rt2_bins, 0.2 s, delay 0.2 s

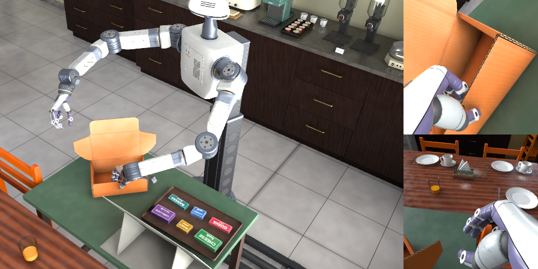R 731 -119 263, -7 53 -85, 99 14 0, 26, tips 15 26 125, 24 67 125, 6 67 125, -10 40 66, -21 39 60. L 608 163 58, 35 -22 -91, 52 85 0, 1, tips 15 -37 125, 21 -54 126, 4 -54 125, -12 -51 122, -28 -53 109. Base. Camera 1167 1436 1445, -48 -62 -62, -82 57 7

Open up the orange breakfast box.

0 128 128 128 128 128 128 186 128 128 128 128 128 128 128 128 128 128 128 128 128 128 128 123 130 128 128 128 147 255 130 109 117 128 138 122 128 134 125 128 128 128 128 128 128 128 128 128
